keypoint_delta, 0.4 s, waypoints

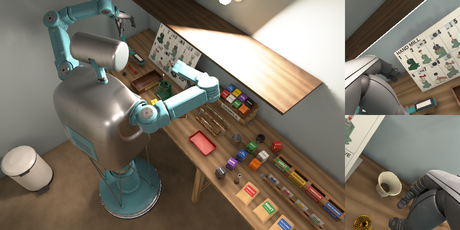R 120 1117 1039, 0 100 0, 92 0 40, 11, tips 15 29 124, 15 65 126, 6 44 74. L -269 868 1246, 0 100 0, -58 0 -82, 96, tips 15 12 123, 21 -106 124, 4 -106 125. Base. Camera 2069, -1 81 59, 100 1 0

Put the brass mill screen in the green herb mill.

R500499499499501500499501500t500500500i500500499m500500500 L500499499499501500499501500 B507498514
